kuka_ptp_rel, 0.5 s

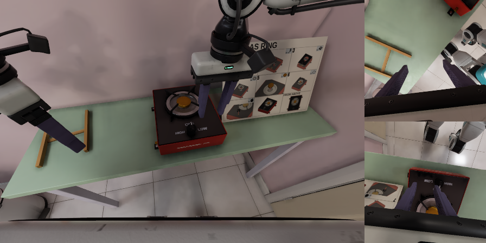R joints 125 25 -113 104 -60 77 58, 411 -86 175, 0 1 -100, -19 98 1, 49. L joints 123 73 -103 129 109 -98 22, 325 297 177, 0 0 -100, -55 -83 0, 100. Torso joints 305. Base. Head 0 52. Camera 145 0 466, 61 0 -79, 0 -100 0

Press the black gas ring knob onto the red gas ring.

R: PTP_REL {A1 5.16, A2 14.32, A3 -1.88, A4 0.62, A5 -0.08, A6 8.25, A7 -11.67}
R: GRIP(100.3)
L: PTP_REL {A1 0.02, A2 0.05, A3 0.01, A4 0.01, A5 0.01, A6 -0.02, A7 -0.03}
